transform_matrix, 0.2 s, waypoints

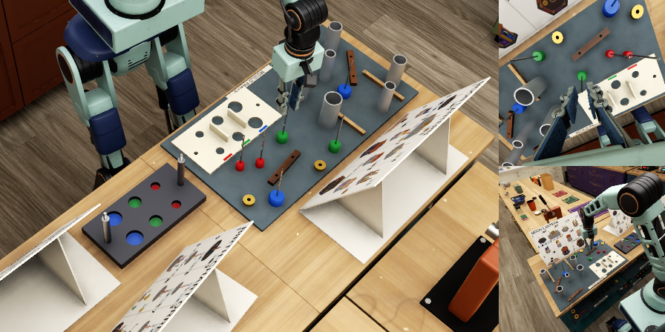R 499 103 144, 0 0 -100, -12 -99 0, 19. Base. Camera 1296 -801 1539, -41 42 -81, 62 78 9
matrix: 0.993 -0.117 0.002 0.499 -0.117 -0.993 0.002 0.103 0.002 -0.002 -1.000 0.144; gripper: 0.019
base: 0.000 0.000 0.000

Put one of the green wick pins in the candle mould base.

matrix: 0.993 -0.117 0.002 0.499 -0.117 -0.993 0.002 0.102 0.002 -0.002 -1.000 0.121
